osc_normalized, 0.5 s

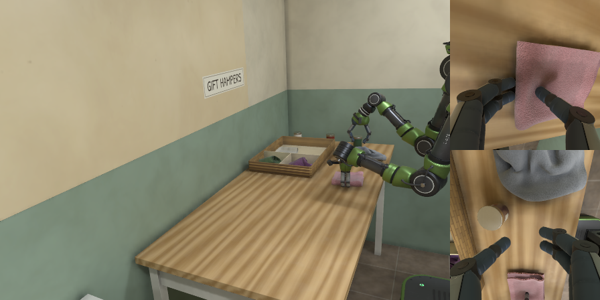R 504 -390 918, 5 1 -100, -100 -7 -5, 42, tips 0 -30 145, 12 29 147, -12 29 147. L 507 -52 803, 2 -28 -96, 8 -95 29, 29, tips 0 24 146, 12 -23 146, -12 -22 147. Base. Camera 215 1605 1500, 47 -83 -29, -88 -47 -8

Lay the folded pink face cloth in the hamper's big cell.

[0.000, 0.000, 0.000, 0.000, 0.000, 0.000, 0.33, 0.000, 0.000, 0.000, 0.000, 0.000, 0.000, 0.000, 0.000, 0.000, 0.007, -0.030, -0.002, -0.142, -0.014, -0.001, 0.82, 0.000, -0.042, 0.002, 0.000, 0.033, 0.000, 0.000, 0.047, 0.001, 0.000, 0.000, 0.000]
